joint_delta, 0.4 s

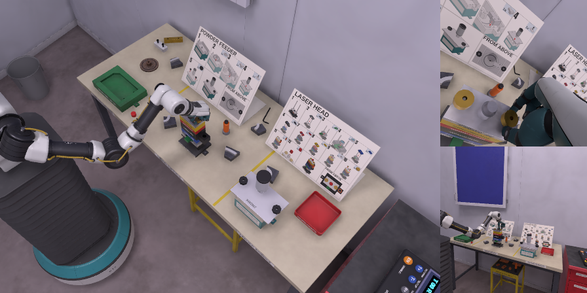R joints 49 23 81 18 -93 2, 614 -402 225, 0 0 -100, 99 -13 0, 10, tips 14 30 125, 16 65 125, 7 44 70, -10 42 61, -22 41 55. Torso joints 390. Base. Camera 12 -1171 1503, 38 40 -84, 73 -69 0

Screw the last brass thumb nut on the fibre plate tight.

R501499499499499500507t497495500i503505500m500500500l500500500 B500500500
